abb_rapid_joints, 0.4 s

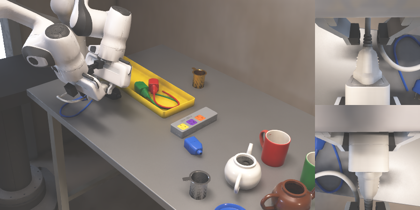R joints 9 45 37 88 -7 47 -63, 610 128 125, -10 34 -93, 97 23 -2, 20. L joints 140 -18 -128 132 7 29 -72, 593 210 120, 7 -32 -95, -97 -23 0, 42. Camera 1733 -436 861, -67 52 -53, 60 80 4
T_ROB_R: MoveAbsJ [9.3,44.8,36.8,87.6,-7.3,46.8,-62.7], vmax, fine, tool0;
T_ROB_R: g_MoveTo 20.2;
T_ROB_L: MoveAbsJ [140.4,-17.9,-127.6,132.2,6.9,29.3,-72.1], vmax, fine, tool0;
T_ROB_L: g_MoveTo 41.7;

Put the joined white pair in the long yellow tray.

T_ROB_R: MoveAbsJ [6.9,35.6,39.0,95.7,-4.4,45.6,-58.2], vmax, fine, tool0;
T_ROB_L: MoveAbsJ [135.5,-17.2,-124.2,133.3,7.7,31.7,-79.7], vmax, fine, tool0;
T_ROB_L: g_MoveTo 31.6;
